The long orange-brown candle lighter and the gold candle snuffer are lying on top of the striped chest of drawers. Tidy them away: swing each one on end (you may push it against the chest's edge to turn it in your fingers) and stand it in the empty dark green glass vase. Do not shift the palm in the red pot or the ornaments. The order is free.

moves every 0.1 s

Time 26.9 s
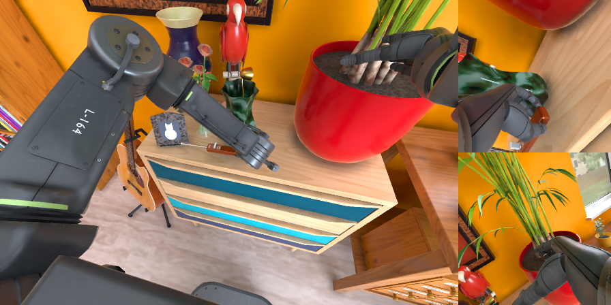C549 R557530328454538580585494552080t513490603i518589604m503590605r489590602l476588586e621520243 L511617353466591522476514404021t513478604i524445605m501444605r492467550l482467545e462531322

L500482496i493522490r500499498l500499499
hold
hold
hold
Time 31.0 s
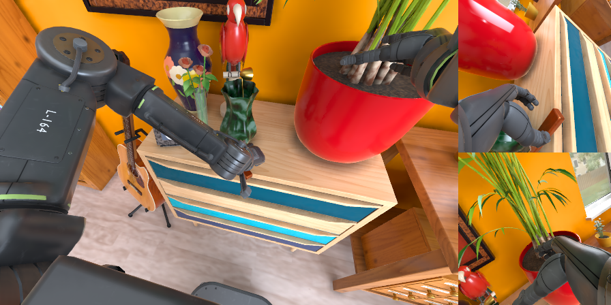C549 R557530328454538580585494552080t513490603i518589604m503590605r489590602l476588586e621520243 L517618337482592534415503447048t512491605i520430606m505431606r492466555l482467550e443535323

L497516503496500500500t501493499i499502499m500503499e496515502
L497523504495500500500t502480497i499509499m500509498r500500498l500500499e494525503
L498523504t500497500i500501500m500502500r500501500l501500500e495525503
L498520502t499504500i500500501r500500501
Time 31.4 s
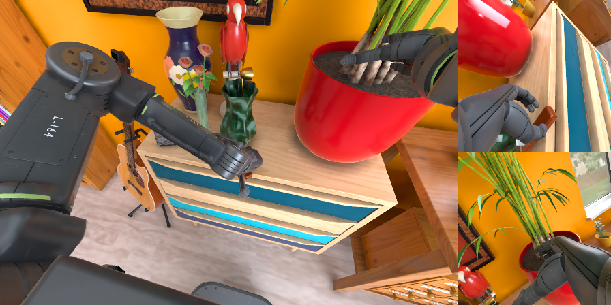C549 R557530328454538580585494552080t513490603i518589604m503590605r489590602l476588586e621520243 L516623338482594529415500447031t513479603i520435605m505436604r492466555l482467549e441542324

L498515500t499510501i500498500m500497501r500500501l500500501
L499508499500500500500
hold
hold
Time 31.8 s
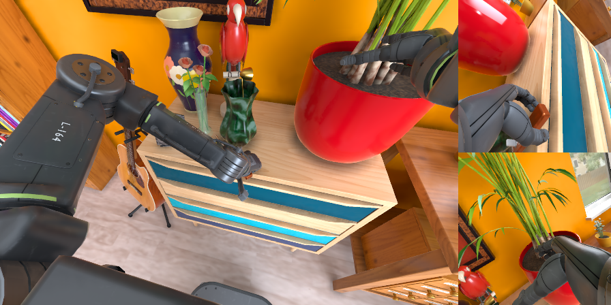C549 R557530328454538580585494552080t513490603i518589604m503590605r489590602l476588586e621520243 L516629338482594529415500447040t512487604i520434605m505434605r492466556l482467550e441545324

hold
Lt500495500i500505500m500505500
hold
Lt500495500m500505500
Lt500496500i500504500m500505500
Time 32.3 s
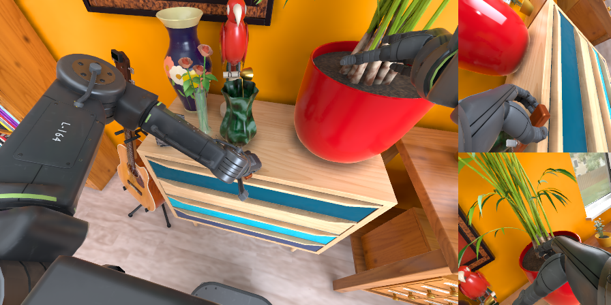C549 R557530328454538580585494552080t513490603i518589604m503590605r489590602l476588586e621520243 L516629338482594529415500447031t513483604i520439605m505439605r492466556l482467550e441545324

Lt500496500i500504500m500505500
Lt500496500i500504500m500505500
Lt500496500i500504500m500505500
Lt500501500i500504500m500500499
Lt501491498i500503499m500505498
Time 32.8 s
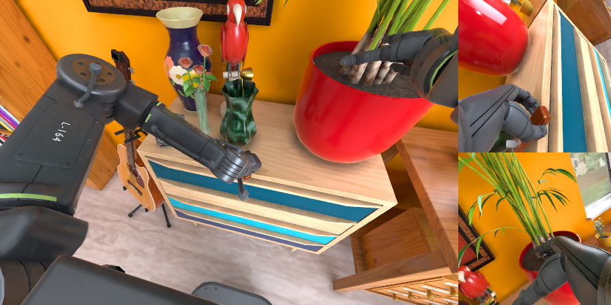C549 R557530328454538580585494552080t513490603i518589604m503590605r489590602l476588586e621520243 L516629338482594529415500447025t512481605i520443605m506443606r492466556l482467550e441545324

Lt503473490i499511496m499513494r500500498l501500498
Lt505458479i498518493m499520491
Lt506457476i497521491m499522489r500500497
Lt506458476i497522491m498523488l501500498
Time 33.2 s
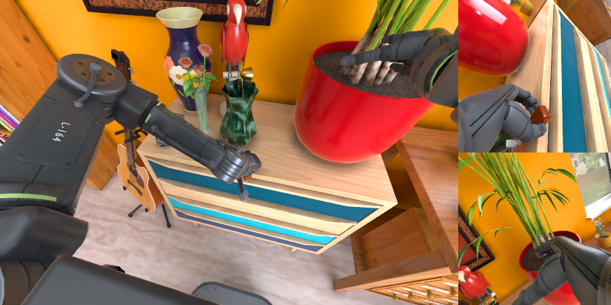C549 R557530328454538580585494552080t513490603i518589604m503590605r489590602l476588586e621520243 L516629338482594529415500447022t513478604i520444605m505443605r492466554l482467548e441545324

Lt506458476i497523491r500500498
L500496497m502522489r500500498l500500498
L502491491r500500498l500500498
L505484484
